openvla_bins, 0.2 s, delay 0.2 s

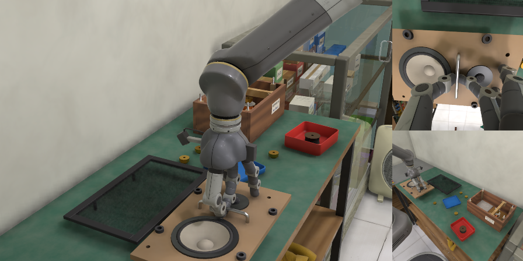R 56 156 1043, 0 92 39, 48 -34 81, 0, tips 0 -14 175, 30 98 175, 0 8 177, -30 96 175. Base. Camera 683, -1 -91 -41

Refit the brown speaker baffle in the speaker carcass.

128 128 128 128 128 128 0 128 128 128 128 128 128 128 128 128 128 128 128 128 128 128
